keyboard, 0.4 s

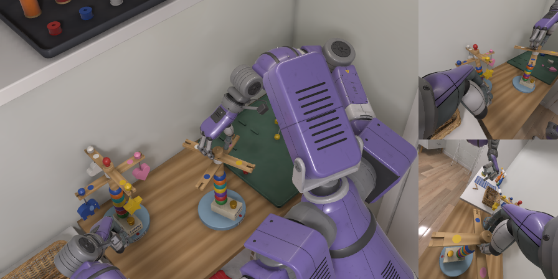R -38 1051 957, -1 100 1, -86 -1 -50, 36, tips 15 21 124, 24 72 126, 7 72 125, -10 40 65. L -269 1076 684, 47 87 18, 35 0 -94, 0, tips 21 -44 81, 17 -48 125, 6 -44 74, -10 -40 66. Base. Camera 1344, -4 72 69, 100 6 0

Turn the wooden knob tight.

R> r1 i1 q47 x1
